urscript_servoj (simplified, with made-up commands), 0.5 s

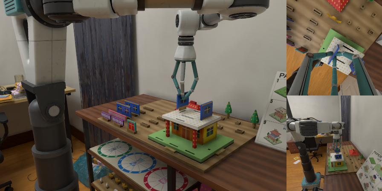R joints 89 48 -96 101 -91 82 -37, 490 -157 181, -1 3 -100, -1 -100 -3, 2, tips 0 -10 200, 5 4 200, -5 4 199. Torso joints 453. Base. Camera -213 -733 432, 63 74 -26, 76 -65 -4
servoj([1.5597, 0.8340, -1.6784, 1.7587, -1.5838, 1.4334, -0.6404])
rq_move(252)
set_thumb([0.000, -0.010, 0.200])
set_index([0.005, 0.004, 0.200])
set_middle([-0.005, 0.004, 0.199])
set_torso([0.453])
set_base([0.000, 0.000, 0.0000])

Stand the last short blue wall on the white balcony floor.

servoj([1.5537, 0.8293, -1.6847, 1.7676, -1.6079, 1.4241, -0.6244])
rq_move(255)
set_thumb([0.000, -0.001, 0.196])
set_index([-0.005, -0.003, 0.196])
set_middle([0.005, -0.003, 0.195])
set_base([0.000, 0.000, 0.0001])
